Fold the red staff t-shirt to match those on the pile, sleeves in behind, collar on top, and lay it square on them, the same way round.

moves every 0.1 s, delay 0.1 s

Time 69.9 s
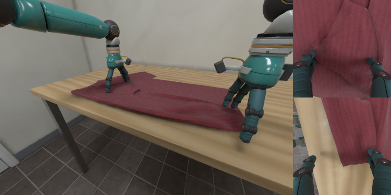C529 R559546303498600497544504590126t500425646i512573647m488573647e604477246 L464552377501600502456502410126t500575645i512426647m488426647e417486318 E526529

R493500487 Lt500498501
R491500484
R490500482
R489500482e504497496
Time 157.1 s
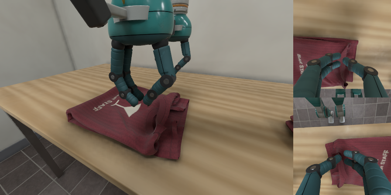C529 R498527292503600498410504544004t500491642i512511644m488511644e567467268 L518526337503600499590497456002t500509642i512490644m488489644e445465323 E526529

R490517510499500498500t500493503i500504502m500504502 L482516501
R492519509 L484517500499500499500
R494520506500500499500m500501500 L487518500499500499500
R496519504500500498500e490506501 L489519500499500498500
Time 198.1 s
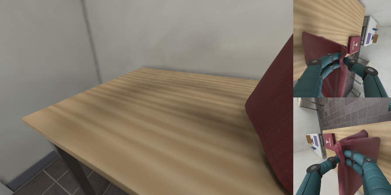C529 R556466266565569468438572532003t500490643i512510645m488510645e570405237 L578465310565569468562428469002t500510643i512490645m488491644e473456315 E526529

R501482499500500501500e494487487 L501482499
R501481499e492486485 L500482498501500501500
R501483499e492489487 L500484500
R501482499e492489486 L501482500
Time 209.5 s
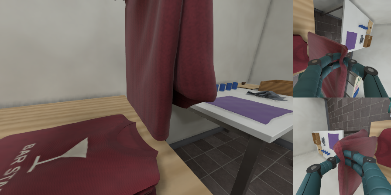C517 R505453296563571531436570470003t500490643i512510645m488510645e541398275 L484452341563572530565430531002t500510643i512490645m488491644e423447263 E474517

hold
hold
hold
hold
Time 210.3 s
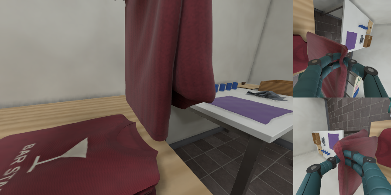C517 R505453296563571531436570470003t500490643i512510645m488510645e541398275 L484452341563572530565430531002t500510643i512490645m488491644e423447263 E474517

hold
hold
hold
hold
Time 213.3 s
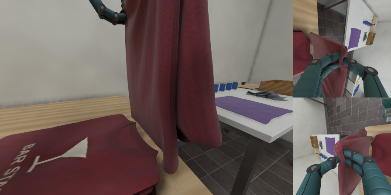C517 R500467290566571525436570469003t500490643i512510645m488510645e532402276 L482470336566571525564430531002t500510643i512490645m488491644e413459261 E474517

R487504494 L486503494
R487505494 L486505494
R487504494 L487504494
R488504494500501500500 L487505494501501500500
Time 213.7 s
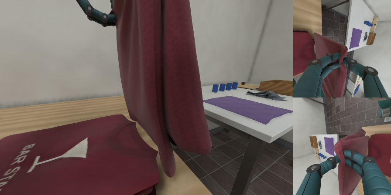C517 R494469287566571525436570469003t500490643i512510645m488510645e525404274 L475472333566571524564430531002t500510643i512490645m488491644e406462257 E474517

R489505495 L487505494
R489505496 L488505495
R490504496 L490504496
R492503496 L492504496
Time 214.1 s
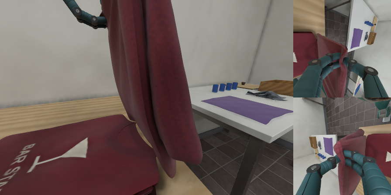C517 R489471286566571524436570470003t500490643i512510645m488510645e521406274 L471474331566571525564430530002t500510643i512490645m488491644e402464255 E474517

R494503497 L493503497
R495503498e494501495 L494503498
R496502498 L495502498
R497501498 L497501498
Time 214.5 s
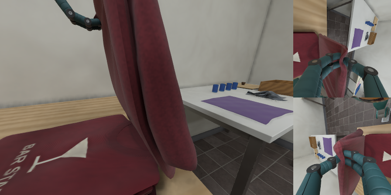C517 R486473284566571524436570470003t500490643i512510645m488510645e518407273 L468475329566571524564430530002t500510643i512490645m488491644e400465254 E474517

L499500499
hold
hold
hold
hold
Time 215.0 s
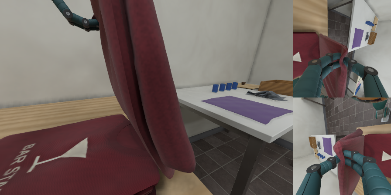C517 R485473284566571524435570470003t500490643i512510645m488510645e517407272 L467476329566571524564430530002t500510643i512490645m488491644e399465253 E474517

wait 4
R498502499 L499502500
R496504498 L497504499
R494506497 L494506497
R492508496 L491508496
R489511495 L489511495
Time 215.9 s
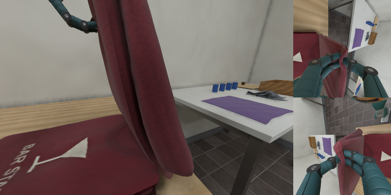C517 R484474283566571524435570470003t500490643i512510645m488510645e516408272 L466477328566571524565430530002t500510643i512490645m488491644e398466252 E474517

R488513494 L488513495
R488514494 L488514495
R489514495 L489514495
R489515495 L489514495
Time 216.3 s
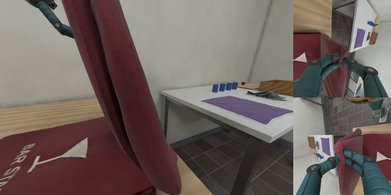C517 R479480281566571524436570470003t500490643i512510645m488510645e510412271 L461483326566571524564430530002t500510643i512490645m488491644e394470249 E474517

R488515495e485510494 L489514495
R488515495 L489515495
R489515495 L488515494
R490515495 L489515495
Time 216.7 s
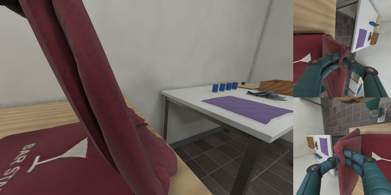C517 R474486279566571524436570470003t500490643i512510645m488510645e504416270 L456489324566571524564430530002t500510643i512490645m488491644e391474245 E474517

R490515495 L490515496
R491513496 L492514496
R492511497 L493512496
R495509498 L494508498
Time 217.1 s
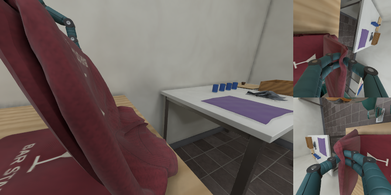C517 R470492277566571524436570470003t500490643i512510645m488510645e499421269 L452495322566571524564430530002t500510643i512490645m488491644e388478242 E474517

R496506498501501500500 L496506499
R498503499
R500501500500500500500
hold
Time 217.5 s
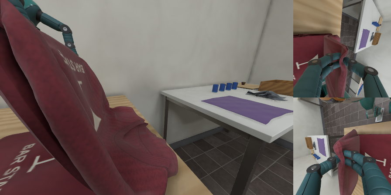C517 R468495276566571524435571471003t500490643i512510645m488510645e497424269 L450498322566571524564430530002t500510643i512490645m488491644e387479241 E474517

L500500500
hold
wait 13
R501500500 L501500501 B500501500
R503500501 L503500501 B500503500
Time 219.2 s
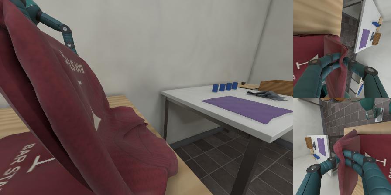C517 R468495276566571524435570470003t500490643i512510645m488510645e497423269 L450498322566571524564430530003t500510643i512490645m488491644e387479241 E474517

R504500502e502496499 L504500502 B500504500
R504499502 L504500502 B500506500
R505499502 L506499503 B500507500
R507500503 L507500503 B500508500
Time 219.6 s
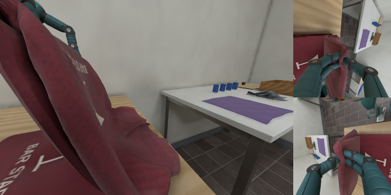C517 R470496277566571524435570470003t500490643i512510645m488510645e499422269 L452498323566571524565430530003t500510643i512490645m488491644e388479242 E474517

R508500504 L508500504 B500509500
R509500505 L509500504 B500510500
R510500505 L510500505 B500511500
R511499505 L511500505 B500512500
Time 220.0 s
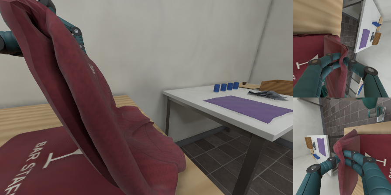C517 R474496279566571524435570470003t500490643i512510645m488510645e501421271 L456498324566571524565430530003t500510643i512490645m488491644e390479244 E474517

R512499505 L512500506 B500513500
R512500506e509493503 L512499506 B500514500
R513500506e509493503 L514500506 B500515500
R514500506e510494505 L514500506 B500516500
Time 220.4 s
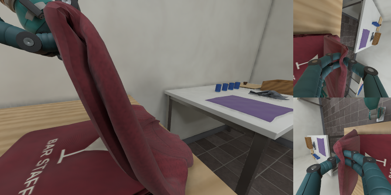C517 R479495281566571524435570470003t500490643i512510645m488510645e505418274 L461498327566571524565430530003t500510643i512490645m488491644e393479247 E474517

R514499507e511494507 L514499507 B500516500
R515500507e511494506 L515500507 B500516500
R515499507e511494506 L515499508 B500517500
R515500507e511495506 L516502507 B500517500
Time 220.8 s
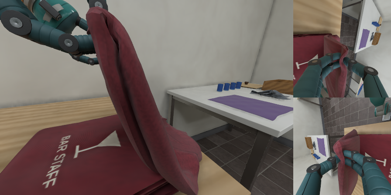C517 R485495284566571524435570470003t500490643i512510645m488510645e510415276 L467498330566571524565430530003t500510643i512490645m488491644e397478251 E474517

R515500507e511494505 L515499507 B500517500
R516500507e512495506 L515500507 B500517500
R516499507e512495506 L516499507 B500517500
R515500507e511496506 L515502507 B500517500
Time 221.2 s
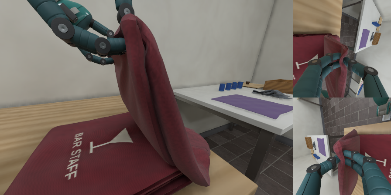C517 R492495287566571525435570470003t500490643i512510645m488510645e515412278 L474498333566571524565430530003t500510643i512490645m488491644e402477255 E474517

R514499507e511495504 L515498508 B500517500
R514500507499500499500e510497505 L514500507 B500516499
R514500507 L514501506 B500515499
R514499507 L514500506 B500515500
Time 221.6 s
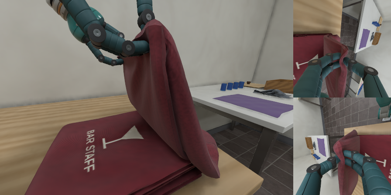C517 R498495290567571524436571470003t500490643i512510645m488510645e520411281 L480498336566571524565430530003t500510643i512490645m488491644e407477259 E474517

R513500506 L513500506 B500514500
R512500505 L511500506 B500514500
R511500505 L512500505 B500513500
R510500505 L511500505 B500512500
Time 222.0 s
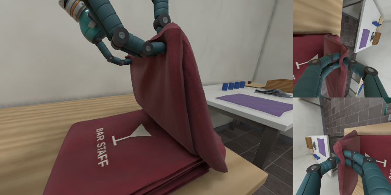C517 R504495293567571524436571470003t500490643i512510645m488510645e525410283 L486498338566571524565430530003t500510643i512490645m488491644e411476262 E474517

R510500504 L510500505 B500510500
R509500504 L508500504 B500509500
R508500504e506496499 L508500503 B500508500
R506500503 L507500503 B500507500
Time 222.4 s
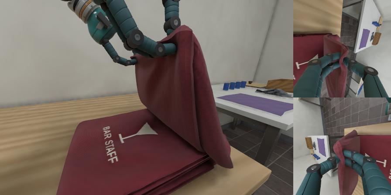C517 R508495295567571524436571470003t500490643i512510645m488510645e528409284 L489498340566571524565430530003t500510643i512490645m488491644e415476263 E474517

R505499502 L505500503 B500506500
R504499502 L503500502 B500505500
R503500501 L503500501 B500504500
R502500501
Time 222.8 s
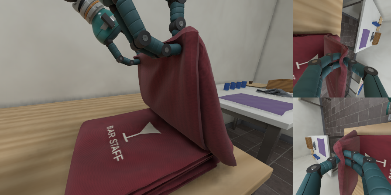C517 R510495296567571524436571470003t500490643i512510645m488510645e530408284 L491498341566571524565430530003t500510643i512490645m488491644e417475264 E474517

L501500500
hold
hold
L500500500
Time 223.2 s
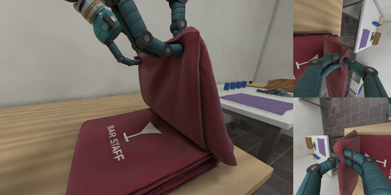C517 R510495296567571524436571470003t500490643i512510645m488510645e530408284 L492498341566571524565430530003t500510643i512490645m488491644e417475264 E474517

hold
hold
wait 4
R498502499 L498501499
R497503498e498506506 L497503499
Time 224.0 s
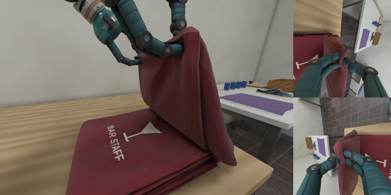C517 R510495296567571524436571470003t500490643i512510645m488510645e530408284 L492498341566571524565430530003t500510643i512490645m488491644e417475264 E474517

R495505497e497509510 L495506498
R493508497e494510509 L493507497
R490509496e491513510 L491508496
R489512495e490516512 L489511495
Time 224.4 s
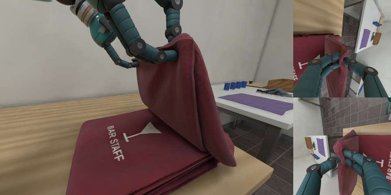C517 R507498295567571524436571470003t500490643i512510645m488510645e528411287 L489500340566571524565430530003t500510643i512490645m488491644e415477263 E474517

R487513494e487514507 L488512495
R485515493 L486514494
R483516493500500501500 L484515493500501500500
R483517492 L484515493
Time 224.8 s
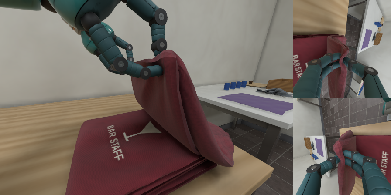C517 R501505292567571524436571470003t500490643i512510645m488510645e520419290 L483507337566571524565430530003t500510643i512490645m488491644e409482260 E474517

R483517492 L484516493
R483518492501501500500 L484517493
R483517493 L483517493
R483517492500500501500 L484516493501500500500
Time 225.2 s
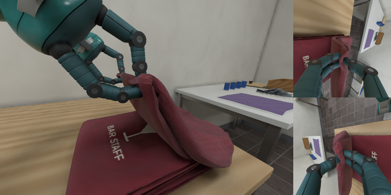C517 R494511289567571524435571471003t500490643i512510645m488510645e513423289 L477513335566571524565430529003t500510643i512490645m488491644e405485257 E474517

R483517492500500501500e482512493 L484516493
R483518493 L484516492500501500500
R483518493 L483516492
R483518492 L484518493
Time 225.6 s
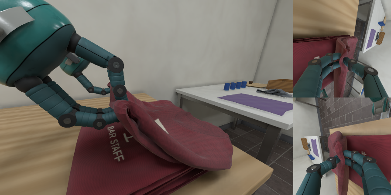C517 R486520285567571524435571472003t500490643i512510645m488510645e503432287 L469522331567571523565429528002t500510643i512490645m488491644e399491250 E474517

R482517492501500501500 L484516493501500501500
R483517492 L484516493
R483517492 L484517493
R483517493e485516490 L483516493
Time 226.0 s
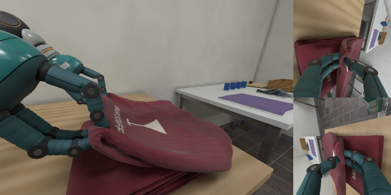C517 R478528282566571524435570472003t500490643i512510645m488510645e496440284 L462529328566571524566430528002t500510643i512490645m488491644e395495246 E474517

R483518493501501501500 L483516493501501500500
R483517493 L483516492
R484516493 L484514493
R485516493 L485514493500500501500
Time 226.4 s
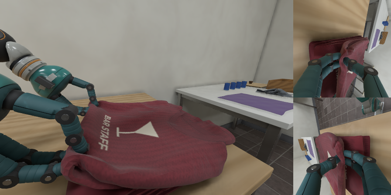C517 R472534280566571524434570474003t500490643i512510645m488510645e491446281 L456534326566571524566429526002t500510643i512490645m488491644e392497242 E474517

R486515494501500501500 L487513494
R488512495 L489512495501500500500
R490510495 L490509496501500500500
R492508496 L491508496
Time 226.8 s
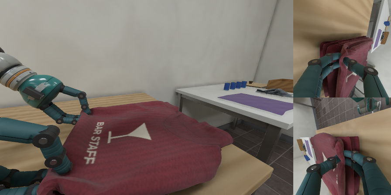C517 R466540277566571524434570474003t500490643i512510645m488510645e487453277 L450540323566571525566429526003t500510643i512490645m488491644e390500238 E474517

R494506497 L494505497
R496505498 L496504498
L498502499
hold
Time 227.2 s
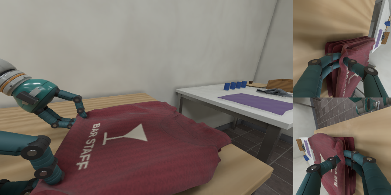C517 R464542276566571524434570474003t500490643i512510645m488511645e485457275 L448542322566571525566430526003t500510643i512490645m488491644e389501236 E474517

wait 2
R498500500 L498501499
R497501499 L496501499
R497501498 L495501498
R497501498 L495501498
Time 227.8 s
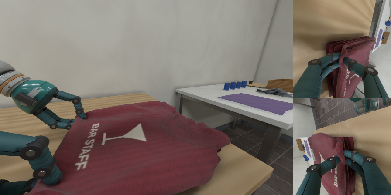C517 R464542276566571524433570474003t500490643i512510645m488511645e485458275 L447542322566571525566430526003t500510643i512490645m488491644e388501236 E474517

R497501499 L496501498
R498501499501500500500t500524486i500480491 L496500499m500518491
Rt500517491i500486494m500486493e498499495 L498500499t500483492i500514494m500513495
R499500500500500500500t500503499i500498499m500497499 Lt500497499i500502499m500501500
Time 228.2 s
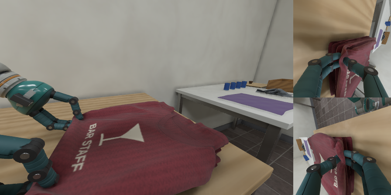C517 R463543275566571525434570475003t500490643i512510645m488511645e484459274 L446542321566571525566430526003t500510643i512490645m488490644e388501235 E474517

Rt500493502i500506501m500506501 Lt500507502i500494501m500493502
R500501500t500491502i500507501m500507501 Lt500509503i500493502m500492502
Rt500491502i500507501m500507501 Lt500509502i500493501m500492501
Ri500504501 Li500496501m500496501
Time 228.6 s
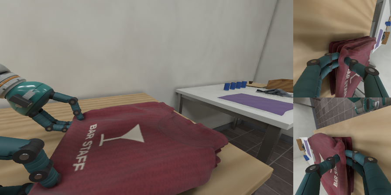C517 R462543275566571525434570475012t500485645i512514646m488515646e484459273 L446543321566571525566430526012t500515644i512486646m488486646e388502234 E474517

Rt500499500i500501500m500501500 Lt500501500i500499500m500499500
Rt500498500i500503500m500503500 Lt500502500i500497500m500498500
Rt500498500
Rm500502500 Lm500498500
hold
Rt500496500i500504500m500504500 Lt500504500i500496500m500496500
hold
Rm500503500
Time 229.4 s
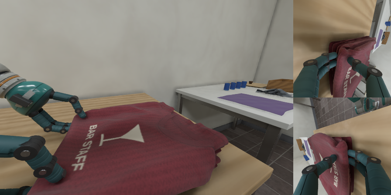C517 R462543275566571525434570475026t500478646i512521647m488521647e484459273 L446543321566571525566430526025t500522646i512479647m488479647e388502234 E474517

hold
Rt500497500i500503500m500503500 Lt500503500i500497500m500497500
hold
hold
hold
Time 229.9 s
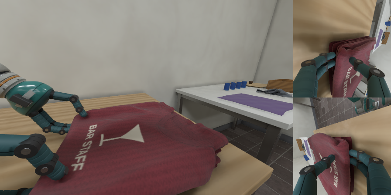C517 R462543275566571525434570475036t500473646i512526647m488526647e484459273 L446543321566571525566430526035t500527646i512474647m488474647e388502234 E474517

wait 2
R498500499 L497500499
R495499498 L495499498
R492498496 L492498497
R491497495 L491497496
